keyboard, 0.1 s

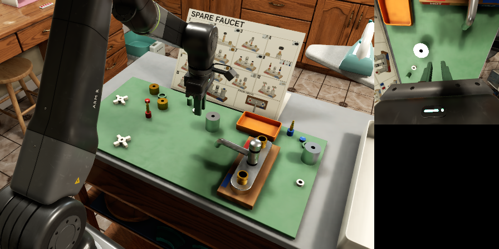R 37 596 749, 0 100 0, -38 0 -92, 21. Base. Camera 715, 0 66 75, 100 0 0

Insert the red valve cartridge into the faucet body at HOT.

> a20 f1 w10 q1
